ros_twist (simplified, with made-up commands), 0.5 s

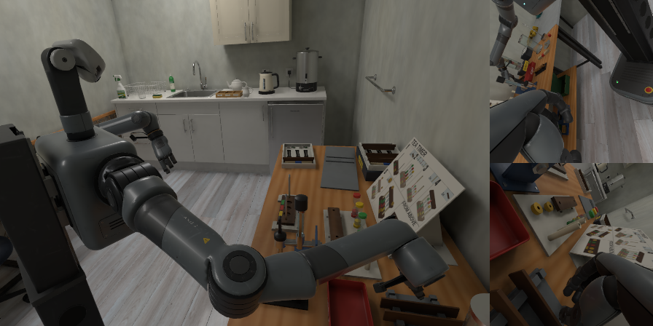R 512 -684 72, 27 -33 -91, 79 61 2, 15, tips 16 31 124, 25 63 125, 6 62 125, -13 40 66. L 395 257 174, 34 4 -94, 33 93 15, 25, tips 18 -18 107, 27 -75 109, 6 -44 75, -13 -40 67. Base. Camera -117 -764 662, 63 67 -41, 71 -70 -6

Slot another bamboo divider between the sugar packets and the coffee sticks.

right_twist: {linear: {x: -0.015, y: -0.024, z: -0.043}, angular: {x: 0.00, y: 0.00, z: -0.02}}
right_gripper: {position: 0.016}
right_thumb: {thumb_x: 0.000, thumb_y: 0.000, thumb_z: 0.000}
right_index: {index_x: 0.000, index_y: 0.000, index_z: 0.000}
right_middle: {middle_x: 0.000, middle_y: 0.000, middle_z: 0.000}
right_ring: {ring_x: 0.000, ring_y: 0.000, ring_z: 0.000}
left_twist: {linear: {x: 0.000, y: 0.000, z: 0.000}, angular: {x: 0.00, y: 0.00, z: 0.00}}
left_gripper: {position: 0.025}
left_thumb: {thumb_x: 0.000, thumb_y: 0.000, thumb_z: 0.000}
left_index: {index_x: 0.000, index_y: 0.000, index_z: 0.000}
left_middle: {middle_x: 0.000, middle_y: 0.000, middle_z: 0.000}
left_ring: {ring_x: 0.000, ring_y: 0.000, ring_z: 0.000}
cmd_vel: {linear: {x: 0.000, y: 0.000}, angular: {z: 0.000}}
